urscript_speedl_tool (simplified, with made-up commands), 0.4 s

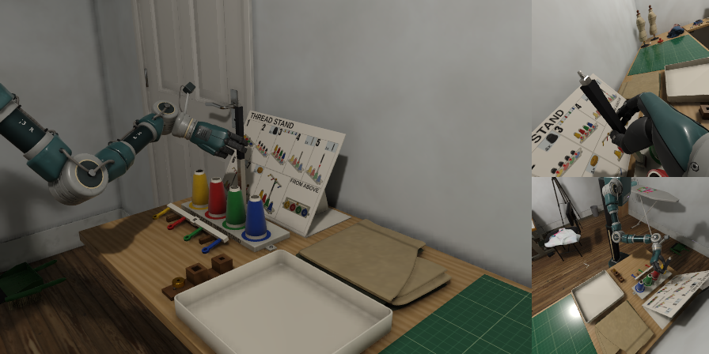R -81 375 1257, 64 53 56, 66 0 -75, 16, tips 17 31 123, 23 62 125, 5 62 125, -10 43 56, -22 42 51. Base. Camera 1384, -1 35 94, 100 2 0

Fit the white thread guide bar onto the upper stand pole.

speedl(in_tool([-0.039, 0.012, -0.060, 0.05, -0.06, -0.17]), a=5)
rq_move(189)
set_thumb([-0.005, -0.008, 0.001])
set_index([0.000, 0.004, 0.001])
set_middle([0.001, 0.005, 0.000])
set_ring([0.001, -0.005, 0.015])
set_little([0.001, -0.007, 0.013])
set_base([0.000, 0.000, 0.000])
